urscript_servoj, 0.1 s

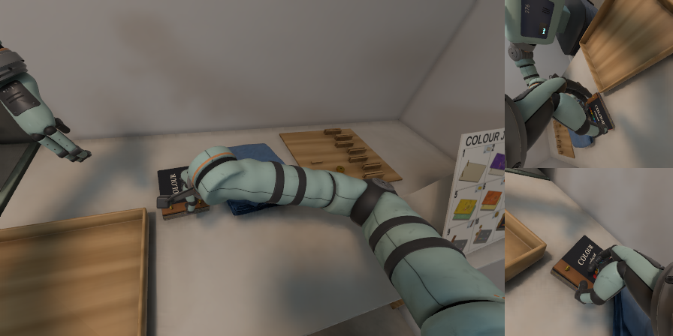R joints 75 48 -52 114 71 -102 111, 575 -72 38, 2 18 -98, 100 -3 1, 13, tips 15 21 91, 15 55 91, 5 37 53. L joints 118 45 -87 51 -80 113 7, 649 102 180, 36 -29 -89, 90 36 24, 56, tips 12 -5 104, 18 -74 105, 4 -74 105. Torso joints 111. Base. Head -24 26. Camera 246 -38 453, 64 -37 -68, -39 -91 13
servoj([1.3094, 0.8304, -0.9032, 1.9908, 1.2440, -1.7746, 1.9341]) # right
rq_move(214) # right
set_thumb([0.015, 0.021, 0.091]) # right
set_index([0.015, 0.055, 0.091]) # right
set_middle([0.005, 0.037, 0.053]) # right
servoj([2.0635, 0.7787, -1.5179, 0.8847, -1.3887, 1.9747, 0.1198]) # left
rq_move(77) # left
set_thumb([0.012, -0.005, 0.104]) # left
set_index([0.018, -0.074, 0.105]) # left
set_middle([0.004, -0.074, 0.105]) # left
set_torso([0.111])
set_base([0.000, 0.000, 0.0000])
set_head([-0.4198, 0.4547])

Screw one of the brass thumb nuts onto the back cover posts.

servoj([1.3529, 0.8444, -0.8857, 1.9993, 1.3137, -1.8151, 1.9517]) # right
rq_move(182) # right
set_thumb([0.014, 0.015, 0.091]) # right
set_index([0.014, 0.064, 0.091]) # right
set_middle([0.005, 0.037, 0.058]) # right
set_head([-0.4210, 0.4538])
